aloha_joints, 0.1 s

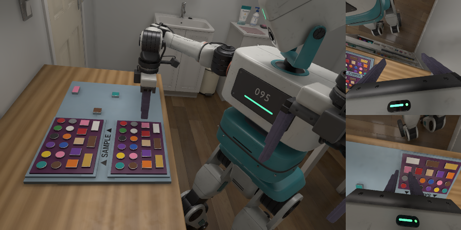R joints 86 72 -71 129 -81 102 -95, 337 -294 76, 0 0 -100, 45 89 0, 34. L joints 146 51 -105 112 133 -103 62, 320 220 264, 0 0 -100, 0 100 0, 128. Torso joints 302. Base. Camera 690 287 562, -53 -62 -58, -82 55 15
[2.550, 0.882, -1.841, 1.961, 2.326, -1.806, 1.085, 1.00, 1.504, 1.262, -1.238, 2.252, -1.415, 1.788, -1.666, 0.27, 0.302, 0.000, 0.000, 0.000]

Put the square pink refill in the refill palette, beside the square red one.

[2.549, 0.883, -1.841, 1.960, 2.325, -1.806, 1.084, 1.00, 1.567, 1.334, -1.173, 2.187, -1.336, 1.895, -1.779, 0.58, 0.302, 0.000, 0.000, 0.000]
